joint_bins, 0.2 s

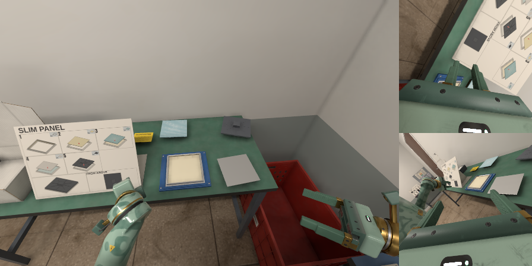R joints -32 40 22 123 -78 66 -77, 320 -265 231, 48 85 -19, 78 -52 -35, 110. L joints -8 0 -15 126 -11 -96 -16, 398 259 125, 60 45 -66, 53 40 75, 30. Torso joints 403. Base. Camera 128 3 647, 74 3 -67, 4 -100 0

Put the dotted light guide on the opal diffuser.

128 128 128 128 128 128 128 255 128 128 128 128 128 128 128 69 128 135 120 153
